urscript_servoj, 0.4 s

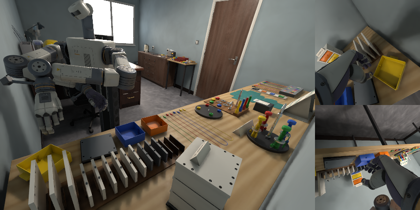R joints 80 -2 -116 119 -3 -51 -36, 341 239 910, 73 68 1, -48 52 -71, 27, tips 15 26 125, 21 67 125, 4 68 125, -12 69 122, -28 71 109. L joints 80 39 -76 93 45 -102 93, 634 247 962, 0 0 -100, -68 -73 0, 17, tips 15 -31 124, 23 -63 126, 6 -63 125, -10 -40 66, -21 -39 60. Torso joints 661. Base. Camera 956 738 1314, -87 -21 -44, -27 96 8
servoj([1.4023, -0.0272, -2.0259, 2.0687, -0.0556, -0.8950, -0.6370]) # right
rq_move(183) # right
set_thumb([0.015, 0.026, 0.125]) # right
set_index([0.021, 0.067, 0.125]) # right
set_middle([0.004, 0.068, 0.125]) # right
set_ring([-0.012, 0.069, 0.122]) # right
set_little([-0.028, 0.071, 0.109]) # right
servoj([1.3901, 0.6729, -1.3254, 1.6198, 0.7862, -1.7820, 1.6277]) # left
rq_move(210) # left
set_thumb([0.015, -0.031, 0.124]) # left
set_index([0.023, -0.063, 0.126]) # left
set_middle([0.006, -0.063, 0.125]) # left
set_ring([-0.010, -0.040, 0.066]) # left
set_little([-0.021, -0.039, 0.060]) # left
set_torso([0.661])
set_base([0.000, 0.000, 0.0000])

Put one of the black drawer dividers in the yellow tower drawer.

servoj([1.4024, -0.0283, -2.0259, 2.0677, -0.0552, -0.8950, -0.6371]) # right
rq_move(184) # right
set_index([0.021, 0.068, 0.126]) # right
set_middle([0.004, 0.068, 0.124]) # right
set_little([-0.027, 0.071, 0.109]) # right
servoj([1.3407, 0.5927, -1.3211, 1.4703, 0.7461, -1.8772, 1.8249]) # left
set_middle([0.007, -0.063, 0.125]) # left
set_ring([-0.010, -0.040, 0.067]) # left
set_base([0.000, 0.000, -0.0001])
